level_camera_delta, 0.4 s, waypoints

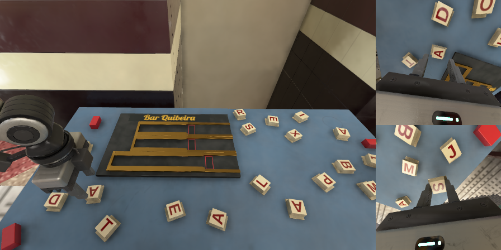R 569 404 215, 0 100 0, 72 0 70, 33. L -244 396 192, 0 100 0, -9 0 100, 48. Base. Head 0 46. Camera 465, 0 72 70, 100 0 0

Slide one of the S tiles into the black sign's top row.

R372489548500478501489 L500500500 B500500500
